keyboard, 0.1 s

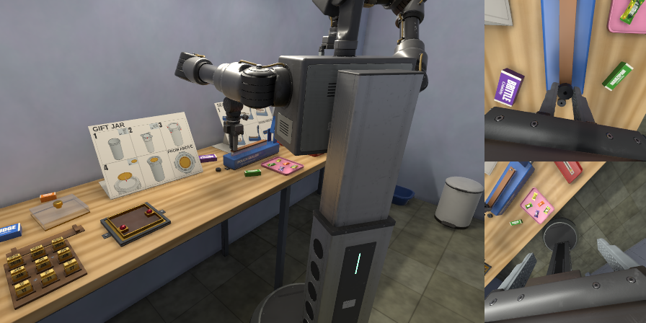R 381 86 1207, 0 100 0, 97 0 24, 110. L -40 458 1265, 0 100 0, 55 0 -84, 25. Base. Camera 563, 0 39 92, 100 -1 0

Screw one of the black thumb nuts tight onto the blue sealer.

L> e12 x25
